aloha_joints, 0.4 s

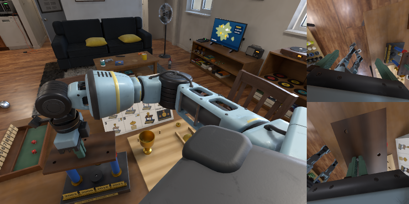R joints 98 27 -80 95 84 -96 10, 488 -107 1000, -1 0 -100, 84 -54 -1, 7. L joints 140 62 -87 130 -57 104 -68, 297 261 1199, 0 1 -100, 64 -77 -1, 110. Torso joints 478. Base. Head -46 37. Camera 123 -63 1414, 56 -57 -60, -72 -70 0
[2.435, 1.087, -1.522, 2.278, -0.993, 1.817, -1.178, 1.00, 1.709, 0.470, -1.402, 1.651, 1.460, -1.683, 0.168, 0.06, 0.478, 0.000, 0.000, 0.000, -0.800, 0.641]

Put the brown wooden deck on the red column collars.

[2.435, 1.088, -1.521, 2.278, -0.993, 1.817, -1.178, 1.00, 1.678, 0.476, -1.418, 1.521, 1.413, -1.635, 0.034, 0.00, 0.479, 0.000, 0.000, 0.000, -0.800, 0.641]
